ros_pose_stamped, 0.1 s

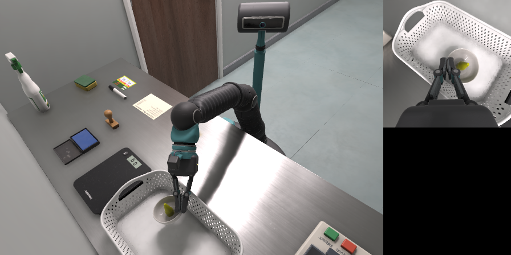R 279 -622 100, 46 -58 -67, -79 -62 0, 3. Camera 601 -797 730, -57 43 -70, 68 73 -10
pose: {position: {x: 0.2789, y: -0.6221, z: 0.0999}, orientation: {x: 0.822, y: -0.400, z: 0.364, w: 0.178}}
gripper: {position: 0.0025}

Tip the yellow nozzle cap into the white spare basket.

pose: {position: {x: 0.2780, y: -0.6214, z: 0.1005}, orientation: {x: 0.822, y: -0.399, z: 0.364, w: 0.179}}
gripper: {position: 0.0001}
